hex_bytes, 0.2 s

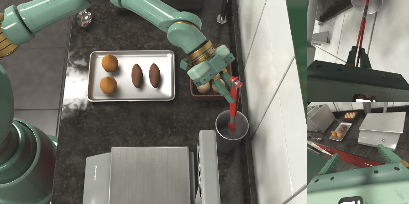R -468 950 214, 73 50 47, 51 6 -86, 110. L 164 927 451, 59 46 -66, 75 0 66, 13. Camera 1234, -4 90 43, 100 4 0

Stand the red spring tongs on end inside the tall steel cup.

8008007FF800800800000A0280392E800800800FFF
